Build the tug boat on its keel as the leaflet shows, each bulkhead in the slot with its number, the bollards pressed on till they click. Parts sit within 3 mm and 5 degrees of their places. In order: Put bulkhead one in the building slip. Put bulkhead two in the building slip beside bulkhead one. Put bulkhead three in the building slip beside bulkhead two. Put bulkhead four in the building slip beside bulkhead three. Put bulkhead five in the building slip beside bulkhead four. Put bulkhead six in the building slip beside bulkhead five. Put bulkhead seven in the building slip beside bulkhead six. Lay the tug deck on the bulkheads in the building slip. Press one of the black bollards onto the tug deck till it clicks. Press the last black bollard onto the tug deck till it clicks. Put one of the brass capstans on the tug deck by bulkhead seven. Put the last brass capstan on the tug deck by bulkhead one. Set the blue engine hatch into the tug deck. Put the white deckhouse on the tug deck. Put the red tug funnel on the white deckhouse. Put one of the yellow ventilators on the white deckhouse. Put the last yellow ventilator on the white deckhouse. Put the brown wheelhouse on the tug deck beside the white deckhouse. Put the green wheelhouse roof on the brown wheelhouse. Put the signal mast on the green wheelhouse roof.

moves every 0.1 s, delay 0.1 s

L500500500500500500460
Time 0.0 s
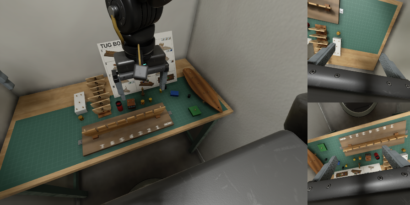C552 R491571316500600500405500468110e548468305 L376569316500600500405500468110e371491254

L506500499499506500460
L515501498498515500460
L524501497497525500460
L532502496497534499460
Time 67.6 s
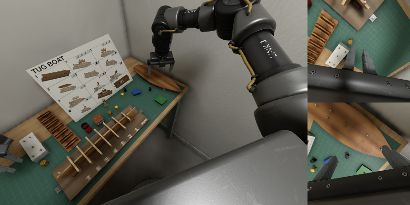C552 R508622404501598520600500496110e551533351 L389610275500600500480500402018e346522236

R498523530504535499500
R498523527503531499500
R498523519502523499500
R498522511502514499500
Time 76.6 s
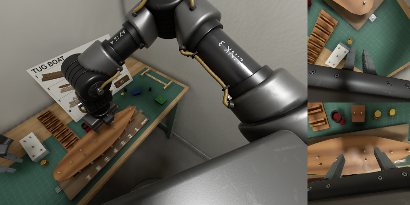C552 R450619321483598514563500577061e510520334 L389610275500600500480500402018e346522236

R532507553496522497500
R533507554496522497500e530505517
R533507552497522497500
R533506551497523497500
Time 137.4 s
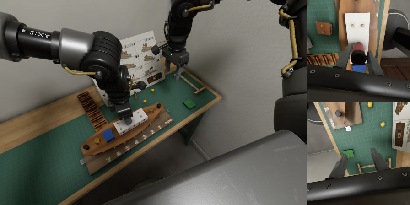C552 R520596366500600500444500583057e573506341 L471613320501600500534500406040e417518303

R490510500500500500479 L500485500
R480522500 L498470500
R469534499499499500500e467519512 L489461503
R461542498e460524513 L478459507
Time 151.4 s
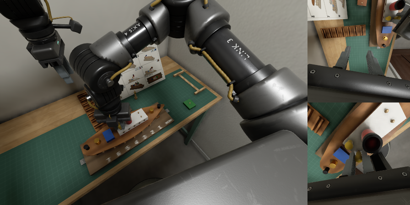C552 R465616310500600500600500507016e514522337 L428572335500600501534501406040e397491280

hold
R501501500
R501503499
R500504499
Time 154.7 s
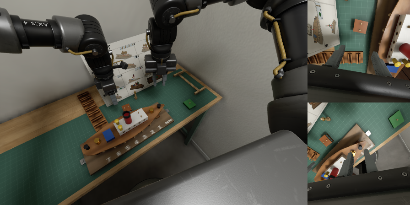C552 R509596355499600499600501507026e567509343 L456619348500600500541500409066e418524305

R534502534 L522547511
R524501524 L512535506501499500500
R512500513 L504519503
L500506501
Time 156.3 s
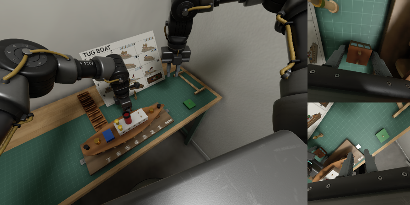C552 R520597367500600500600500507026e575511343 L462646351500600500544500410066e428544310

hold
L500500500500500500470
hold
hold
hold
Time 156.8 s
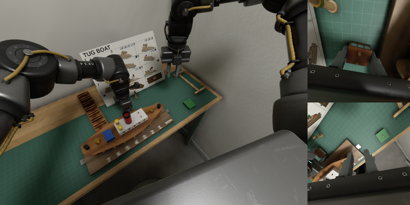C552 R520597367500600500600500507026e575511343 L462646351500600500544500410048e428545310

hold
hold
L500485499500500500490
L501469499
L501457499
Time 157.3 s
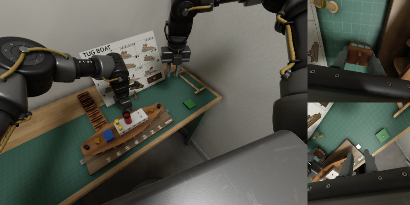C552 R520597366500600499600500507026e575511343 L462640351500600501544501410048e427540309

L503453496500499500500
L508452490500498500500
L517456481500497500500
L527464470499495500500
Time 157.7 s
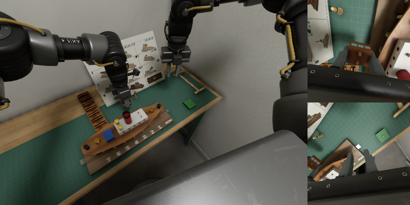C552 R521597367500600499600500507026e575511343 L466620347500600502546501411048e425526307

L535473462499493500500
L537481460499493500500
L533488463499494500500
L523500474499496500500
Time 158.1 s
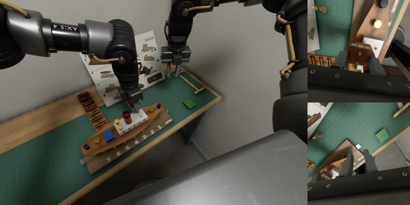C552 R520597367500600500600500507026e575511343 L480611331500600501554501416048e429520306

L512510487
L504511495500499500500
hold
hold
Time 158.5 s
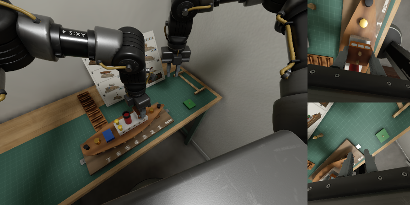C552 R520597366500600499600500507026e575511343 L484614328500600501556501417048e431522306

hold
hold
L500501500
L499503500500499499500
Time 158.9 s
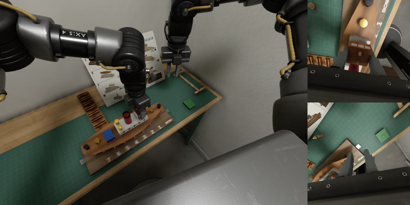C552 R520597367500600500600500507026e575511343 L484614328500600501556501417048e431522306

L499504500
L499505500500500500500
L500505500
L501505500
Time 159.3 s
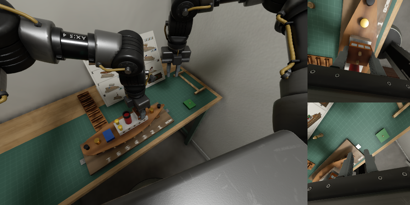C552 R521597367500600500600500507026e575511343 L483616328500600501556501417048e430524307

L501505500
L500505499
hold
hold
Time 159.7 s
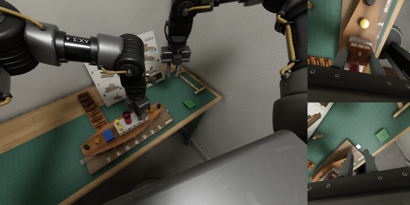C552 R520597367500600500600500507026e575511343 L483618328500600501556501417048e430525307

L500501500500500500510
hold
hold
hold
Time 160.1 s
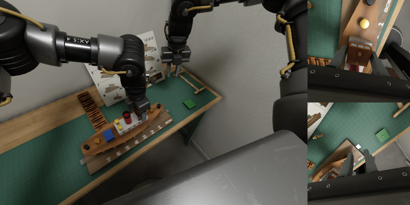C552 R520597367500600500600500507026e575511343 L483618328500600501556501417058e431525307

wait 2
R509512499500509500540 L500487499
R519525497500519500540 L499473500
R530537496500529500540 L497463501
R536543495500536501535 L491460501
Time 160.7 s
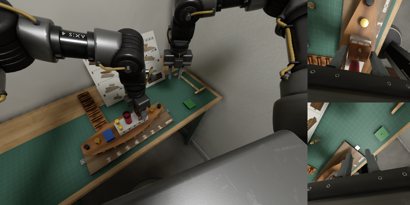C552 R526604366500600500599500489046e582518344 L483611328500600501556501417058e429519305

R537547494500539501500e534531499 L476466502e482467485
R536546494500538500500 L461477504499500500500e471471484
R536545494500538499500 L448487506
R533544495500535499500 L442494507
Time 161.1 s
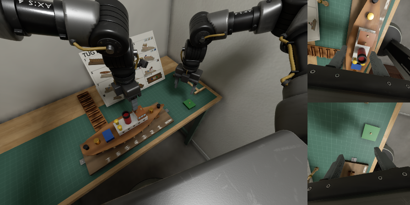C552 R541624363499600500578500437074e595531343 L471598329500600501556501417058e417508299

R524540497500525500500 L440498507
R514532498501514500500 L441499507
R506518499501507500500 L442498506
L445498505
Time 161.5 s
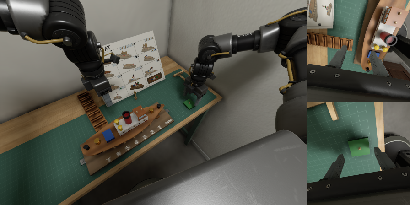C552 R550639362500600500554500416074e600540342 L446597332500600500556500417058e399508293

R500500500500500500500 L454498505499500500500
L467499504
L484499502
L495499501
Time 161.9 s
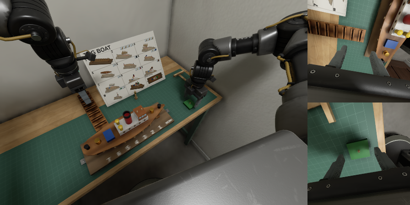C552 R551640362500600500553500415074e601541342 L429597335501600499556499417058e391508289

R500499499
hold
R499501500
R499507500
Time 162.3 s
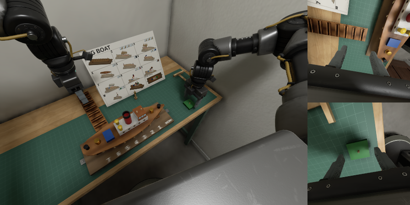C552 R551640362500600500553500415074e600541342 L428597335500600499556499417058e391508289

R500513500
R500515500
R500514500
R500511500
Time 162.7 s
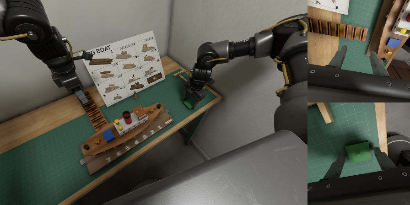C552 R551645362500600500553500415074e599544343 L428597335500600499556499417058e391508289

R500508500
R500504500
hold
hold
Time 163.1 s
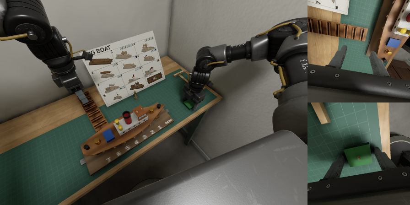C552 R551648362500600500553500415074e599546343 L428597335500600499556499417058e391508289

R500500499500500500470
hold
hold
R500500500
hold
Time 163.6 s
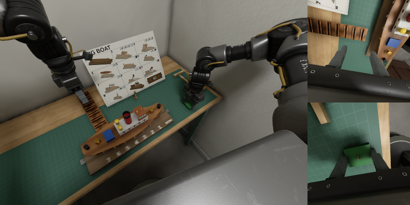C552 R551648362500600500553500415055e599546343 L428597335500600499556499417058e391508289

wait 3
R499487500
R496473498e502481498
R483466491500499500500e494477501
R469467483500499500500e481480506
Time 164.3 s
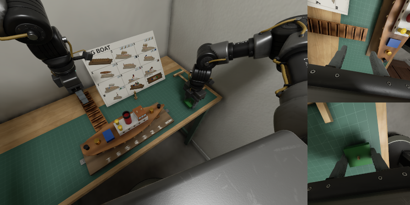C552 R549640361499600500553501415055e598540343 L428596335500600499556499417058e391508289

R458468478e470481510
R452469476500499500500e463479511 L499501500
R451470475e459478509
R450469475499499500500e456477507
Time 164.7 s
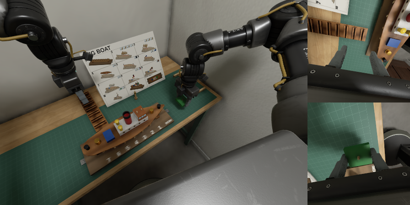C552 R531628352499600501554501416055e584531347 L428597335500600499556499417058e391508289

R451469474499499500500e453476504
R452470474
R451470474499499500500
R451469475
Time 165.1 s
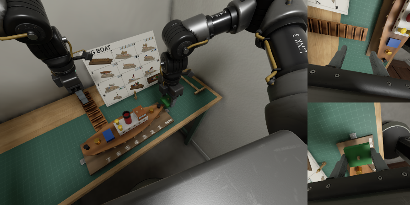C552 R510614342500600501555501416055e564521348 L428597335500600499556499417058e391508289

R451470475e451468488
R453472475500499501500e453466483
R460483479e460479486
R470498484500499500500
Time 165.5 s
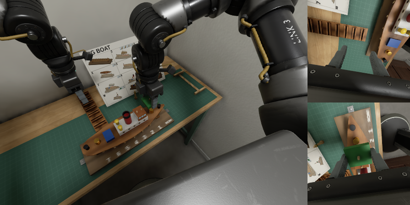C552 R490602331500600500556501417055e544509343 L428597335500600499556499417058e391508289

R483514492
R493523497
R498517499
R500506500
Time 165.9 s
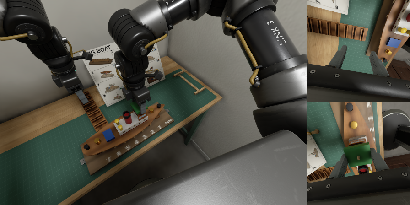C552 R483608328500600500556500417055e537514343 L428597335500600499556499417058e391508289

hold
hold
hold
R500501500
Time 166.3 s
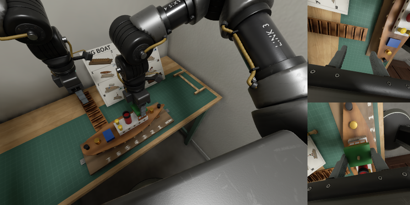C552 R483609328500600500556500417055e537514344 L428597335500600499556499417058e391508289

R500503500
R500504499
R500505499
R500505500
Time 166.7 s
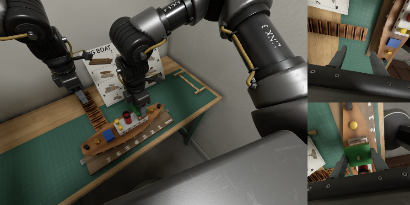C552 R483610328500600500556500417055e537515344 L428597335500600499556499417058e391508289

R500505500
R500505500
R501505499
hold
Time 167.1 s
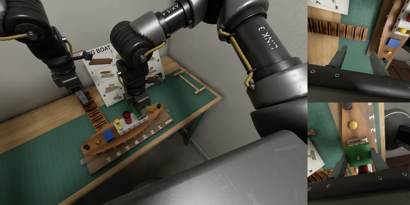C552 R483612328500600500556500417055e536517344 L428597335500600499556499417058e391508289

hold
R500503500
hold
R500503500500499500510
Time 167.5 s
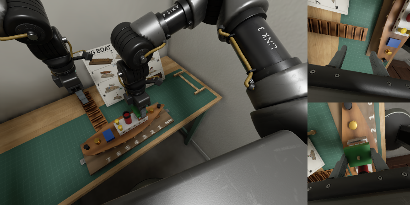C552 R483612328500600500556501417055e536517345 L428597335500600499556499417058e391508289

R500502500
R500501500
R500500500
hold
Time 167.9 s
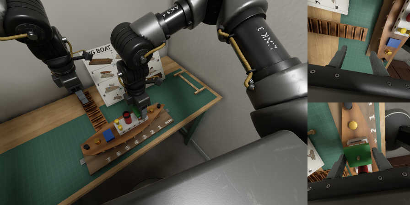C552 R483612328500600500557501418065e536517344 L428597335500600499556499417058e391508289

hold
hold
hold
hold
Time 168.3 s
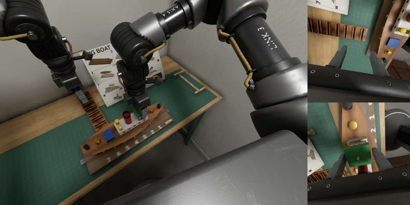C552 R483612328500600501557501418065e536517344 L428597335500600499556499417058e391508289

R500484500
R500470502500502500471
R498471509500509500500
R496481518500518500500
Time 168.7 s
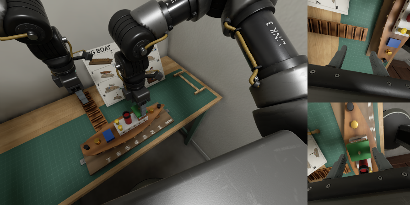C552 R483603330499600501552501415064e539511343 L428597335500600499556499417058e391508289

R493496529499528500500
R491508538499536500500e496511504
R490515541500539500500
R490516540501539500500
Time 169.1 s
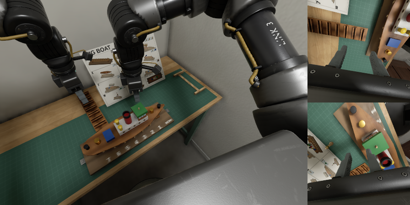C552 R480604344500600500507500400036e538515344 L428597335500600499556499417058e391508289

R490516540501540500500e487514502
R491515540500539500500e485512500
R490515541500539500500e483516500
R490517540501539500500e482523501
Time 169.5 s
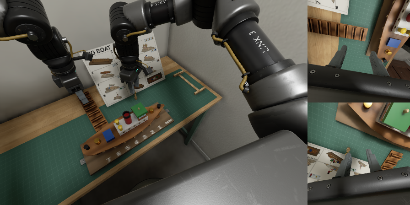C552 R476611361500600499451499413036e531522345 L428597335500600499556499417058e391508289

R491522537501536500500e482527501
R493529531501530500500e480530500
R495533520501520500500e485528500
R497532509501509500500
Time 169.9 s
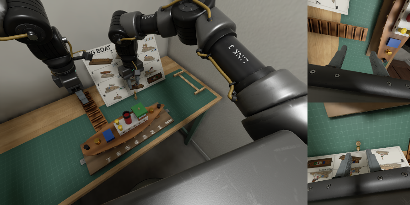C552 R473622374500600499419500442036e524533345 L428597335500600499556499417058e391508289

R499521503
hold
R500500500501500501500
hold
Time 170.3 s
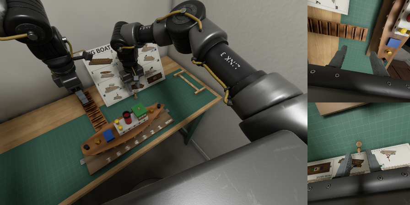C552 R473627375500600500418500443036e523537345 L428597335500600499556499417058e391508289

hold
R500506500
R500512500
R500519500
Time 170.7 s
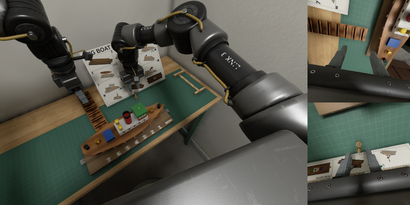C552 R473630375500600500418500443036e523539345 L428597335500600499556499417058e391508289

R500522501
R500524500
R500524500
R500524500
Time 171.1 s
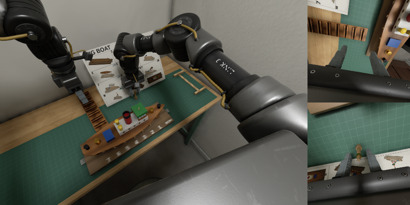C552 R473640375500600500418500443036e521546345 L428597335500600499556499417058e391508289

R500522500
R500517499
R500511499
hold
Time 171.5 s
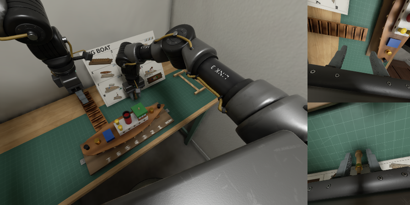C552 R473647375500600500418500443036e520552345 L428597335500600499556499417058e391508289

hold
R500500500500500500464
hold
hold
